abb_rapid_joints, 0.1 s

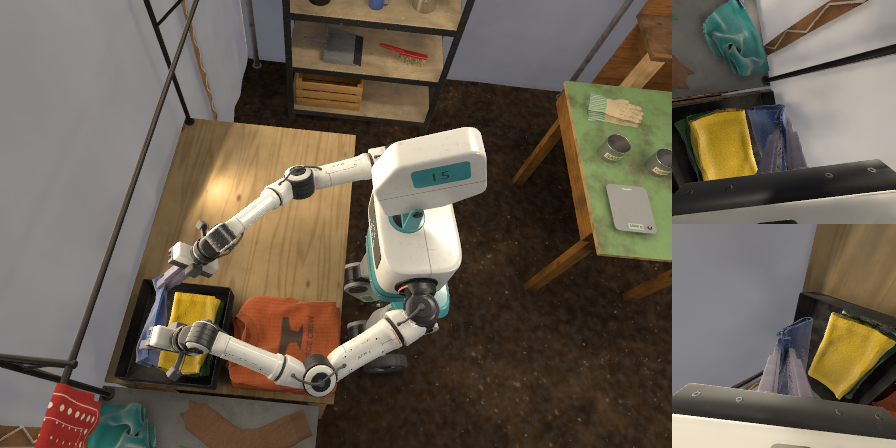R joints 88 -9 -67 41 -135 61 141, 750 92 1054, 72 24 -65, -69 10 -72, 13. L joints 81 29 -53 58 -125 67 103, 778 262 1052, 71 -11 -70, 69 -11 72, 8. Torso joints 337. Base. Camera 358 548 2304, -8 -45 -89, -100 7 6
T_ROB_R: MoveAbsJ [87.8,-9.0,-66.7,41.5,-134.6,60.7,141.0], vmax, fine, tool0;
T_ROB_R: g_MoveTo 12.6;
T_ROB_L: MoveAbsJ [80.6,28.9,-53.1,58.2,-125.4,67.2,102.8], vmax, fine, tool0;
T_ROB_L: g_MoveTo 8.0;
Set_torso [337.5];
Set_base [0.0,0.0,0.0];

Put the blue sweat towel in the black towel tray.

T_ROB_R: MoveAbsJ [86.0,-10.3,-67.0,35.7,-134.9,54.5,138.2], vmax, fine, tool0;
T_ROB_R: g_MoveTo 10.0;
T_ROB_L: MoveAbsJ [79.1,26.5,-53.4,53.4,-126.4,61.7,101.0], vmax, fine, tool0;
T_ROB_L: g_MoveTo 7.1;
